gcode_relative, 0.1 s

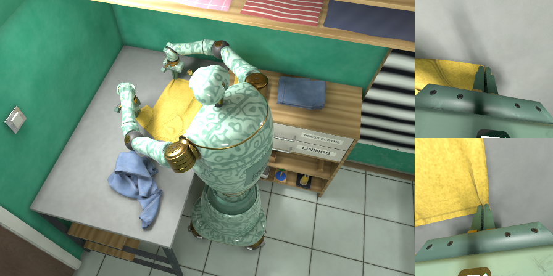R 642 -229 15, 1 1 -100, 94 35 1, 2. L 608 111 15, 0 -1 -100, 98 -22 0, 3. Base. Camera -455 635 1501, 38 -38 -84, -74 -68 -2

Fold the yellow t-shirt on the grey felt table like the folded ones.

T1 G91 G1 X-0.6 Y-0.1 Z1.0 A0.2 B-0.5 C-0.1 S2.2
T2 G91 G1 X-0.7 Y-0.1 Z3.4 A0.2 B-0.5 C1.0 S2.2
